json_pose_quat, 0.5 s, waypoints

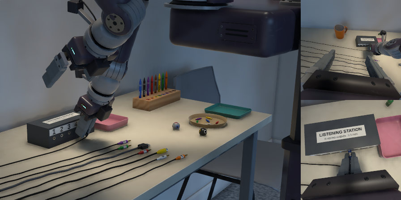R 477 121 28, 50 0 -87, 13 -99 7, 7. L 305 303 232, 77 -6 -64, -8 -100 0, 94. Camera -482 948 447, 63 -73 -25, -75 -66 2
{"right": {"position": [0.477, 0.121, 0.028], "rotation": [0.019, 0.963, 0.073, 0.259], "gripper": 0.007}, "left": {"position": [0.305, 0.303, 0.232], "rotation": [0.018, 0.904, -0.037, 0.425], "gripper": 0.094}}

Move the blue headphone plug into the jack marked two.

{"right": {"position": [0.451, 0.124, 0.028], "rotation": [0.022, 0.963, 0.071, 0.258], "gripper": 0.000}, "left": {"position": [0.304, 0.302, 0.233]}}
